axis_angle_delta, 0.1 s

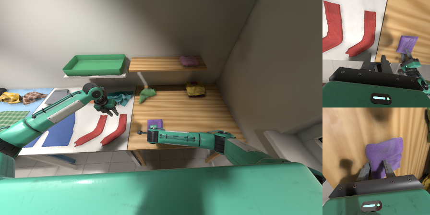R 499 32 28, 53 1 -85, 85 0 53, 43. L 546 285 214, 1 -17 -99, 0 -99 17, 30. Base. Head -3 52. Camera 131 -2 792, 62 -3 -79, -5 -100 0

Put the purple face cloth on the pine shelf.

right position: 0.0 0.1 -0.3; rotation: -0.47 -0.12 0.88 0.1; gripper: 3.4
base: 0.0 0.0 0.0
